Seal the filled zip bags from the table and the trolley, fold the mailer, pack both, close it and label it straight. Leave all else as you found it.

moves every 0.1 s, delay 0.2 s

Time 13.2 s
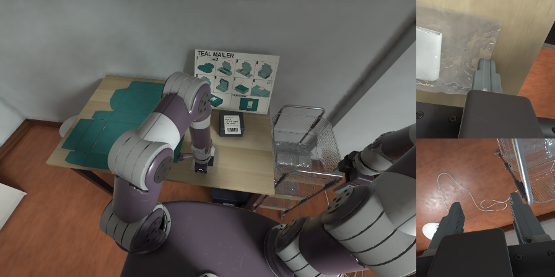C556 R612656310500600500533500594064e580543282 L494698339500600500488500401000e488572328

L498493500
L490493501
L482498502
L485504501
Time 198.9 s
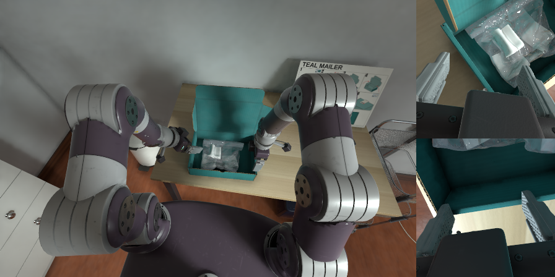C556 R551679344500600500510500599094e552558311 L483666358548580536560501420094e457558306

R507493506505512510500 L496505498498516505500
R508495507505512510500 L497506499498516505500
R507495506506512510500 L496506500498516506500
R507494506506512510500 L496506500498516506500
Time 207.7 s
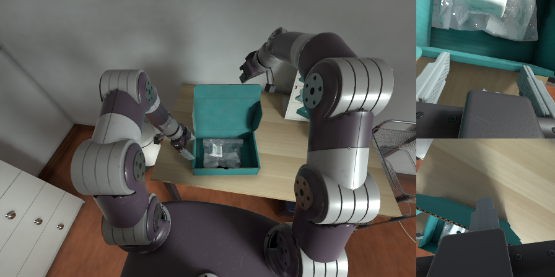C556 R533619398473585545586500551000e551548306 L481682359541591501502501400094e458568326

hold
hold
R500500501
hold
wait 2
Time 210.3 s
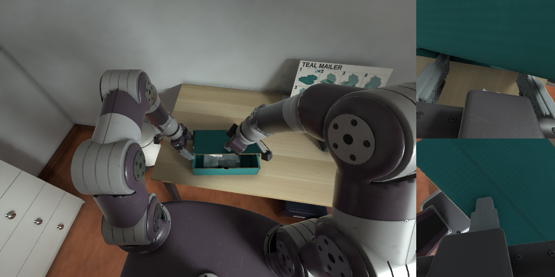C556 R516647335469593520552499585000e546540281 L481682359541591501502501400094e458568327

R485522487500495500500
R485522487500495500500
R484523488500496501500
R484523491500496502500
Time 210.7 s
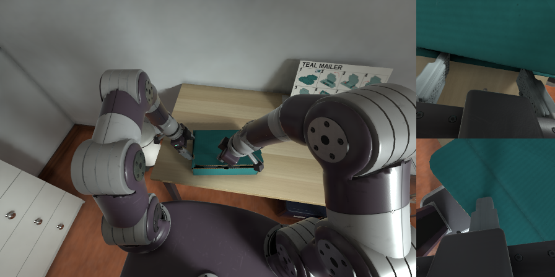C556 R510657329467593517546499589000e542544284 L481682359541591501502501400094e458568327

R484523491500495502500
R484523491500495502500
R485522493501495502500
R485522495501496502500
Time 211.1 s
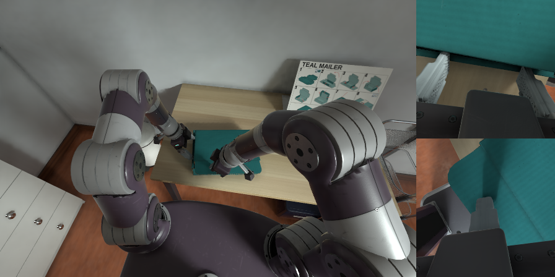C556 R503667325465592515540500592000e538553285 L481682359541591501502501400094e458568327

R486522496501496503500
R487521497501496503500
R491518498
R495516500500499501500
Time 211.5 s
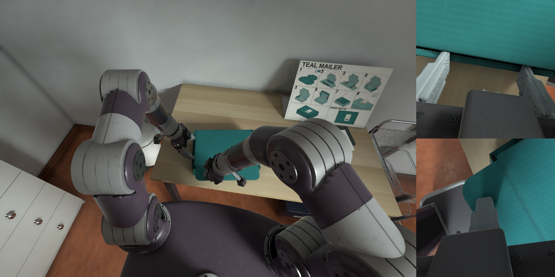C556 R497677323461591514534500594000e536563286 L481682359541591501502501400094e458568327

R497515501
R498513501e497511505
R498509501
hold
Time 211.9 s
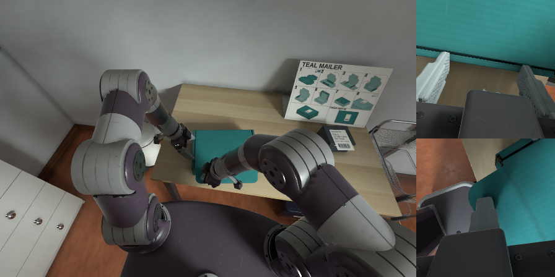C556 R496683323460591514533500594000e535569287 L481682360541591501502501400094e458568327

hold
hold
R499510499
R498516500e496513507
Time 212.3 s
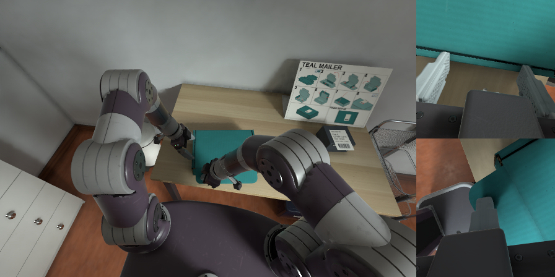C556 R496684323461591515533499594000e535570287 L481682360541591501502501400094e458568327

R498518503e495513512
R499516507
R500511509
R500507510
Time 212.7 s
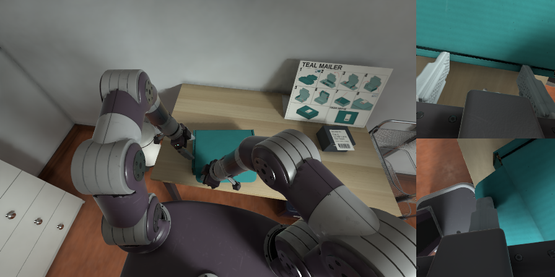C556 R495689324460591514533499595000e533574291 L481681360541591501502501400094e458568327

R500503509
R500498509
R500493509
R500489509
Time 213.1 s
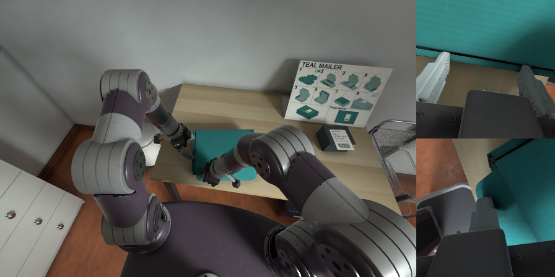C556 R496689326460591513532501595000e533574294 L481681360541591502502501400094e458568327

R500487508
R500487507
R500487508
R500486509
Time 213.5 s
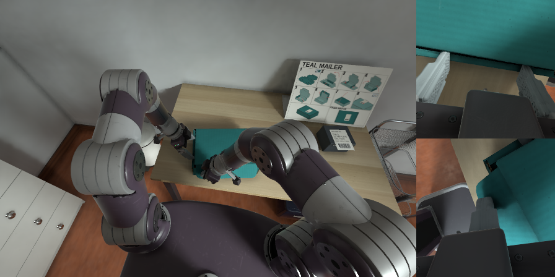C556 R496685327460591513532501595000e533570293 L481681360541591502502501400093e458568327

R500484510
R500485510
R500490509
hold
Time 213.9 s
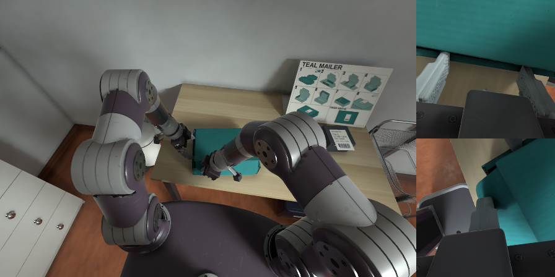C556 R496679329460591513532501595000e534565294 L481681360541591502502501400093e458568327

hold
hold
hold
R500492508
R500487512
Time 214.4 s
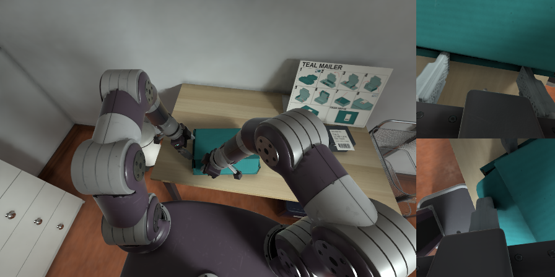C556 R496678329460591513532501595000e534564294 L481681360541591502502501400093e458568327

R500489514
R500496515
R500504511
R500511506
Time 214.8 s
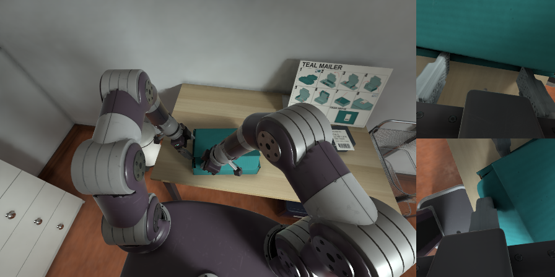C556 R496675332460591513532501595000e534561296 L481681360541591502502501400093e458568327

R500513503
R500513501
R501512501
R501509502
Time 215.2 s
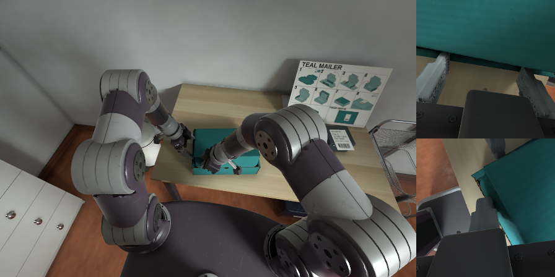C556 R495678333459590513532500595000e534565296 L481682360541591502502501400093e458568328

hold
hold
hold
hold
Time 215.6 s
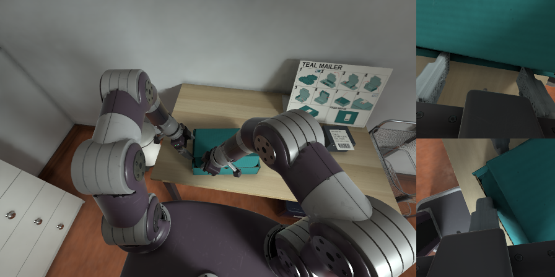C556 R495680333459590514532500595000e534566296 L481681360541591502502501400093e458568327

R500499504
R500497505
R500496508
R500496509
R500499507
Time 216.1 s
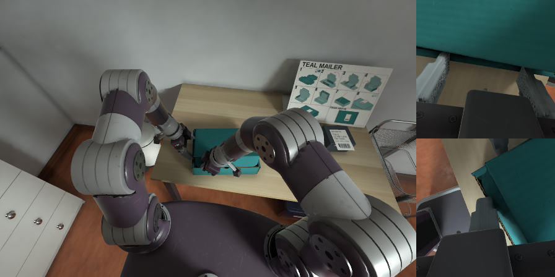C556 R495679333460591513532500595000e533565296 L481681360541591502502501400093e458568327

R500502505
R500504502
R500504500
R500503499
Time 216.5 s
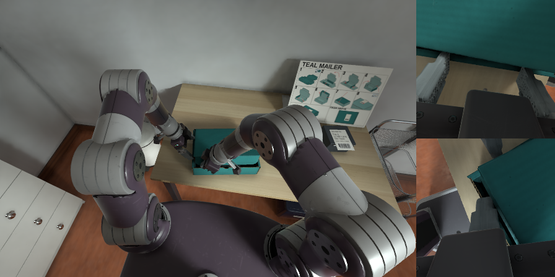C556 R495680334460591513532501595000e533566297 L481681360541591502502501400093e458568327

R501502498
R500501498
R500502498
hold
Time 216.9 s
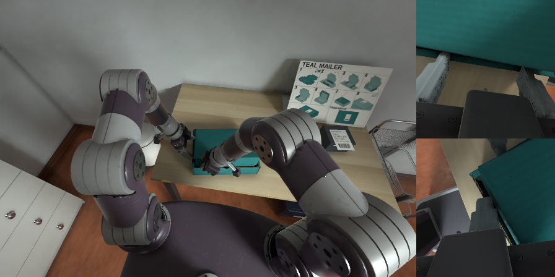C556 R495681333460591513532500595000e533567296 L481681360541591502502501400093e458568327

hold
hold
R500501499
R500502496
R500500494
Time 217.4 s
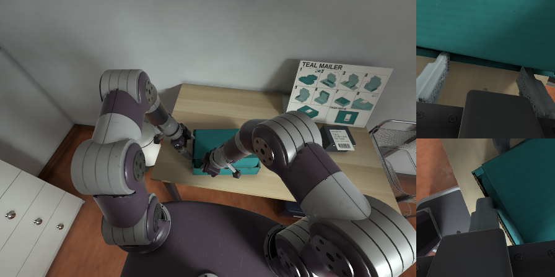C556 R495681332460591514533500595000e533567295 L481681360541591502502501400093e458568327

R501496492
R501488494
R500480496
R500476499
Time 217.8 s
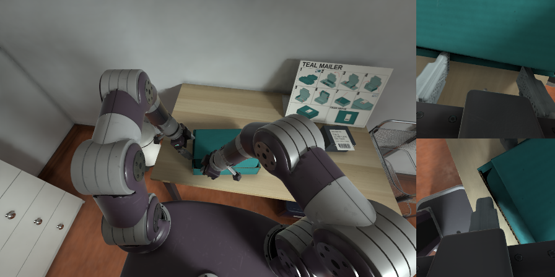C556 R496680329460591514533500594000e534565292 L481681359541591502502501400093e458568327

R501475503499500499500
R507472508497500494500
R513471514496500489500
R519481522497500491500
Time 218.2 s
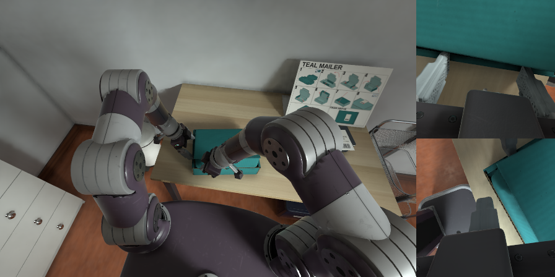C556 R496670329462591513533500594000e534554292 L481681360541591502502501400093e458568327

R522496527
R520513523
R515528515
R508534507
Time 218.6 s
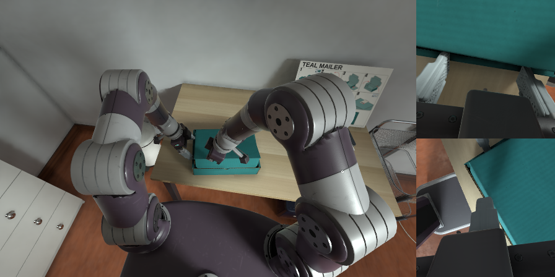C556 R504664338470595510533500594000e536551299 L481681359541591502502501400093e458568326

R503533501
R501523499
R501514499
R501510500
